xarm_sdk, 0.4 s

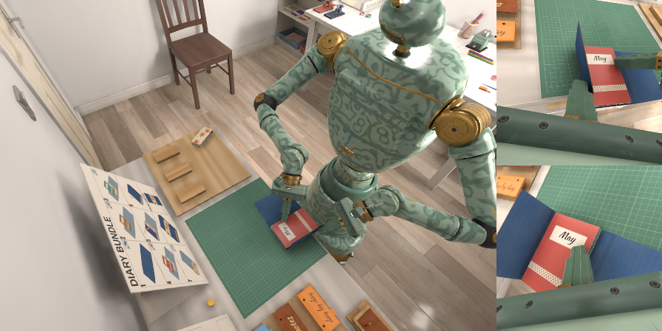R 526 68 33, 50 48 -72, 54 -83 -17, 0. L 468 184 59, 74 -31 -60, -36 -93 4, 0. Base. Camera 879 345 870, -36 -50 -79, -81 58 0
right.set_servo_cartesian([526.4, 68.5, 33.5, -166.8, -42.3, 24.1])
right.set_gripper_position(0)
left.set_servo_cartesian([467.5, 183.7, 59.4, 175.9, -53.3, -17.6])
left.set_gripper_position(0)
base.move(0.0, 0.0, 0.0)

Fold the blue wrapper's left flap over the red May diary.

right.set_servo_cartesian([526.5, 68.2, 29.2, -166.8, -41.7, 24.0])
left.set_servo_cartesian([491.5, 147.4, 59.9, 169.3, -50.8, -23.1])
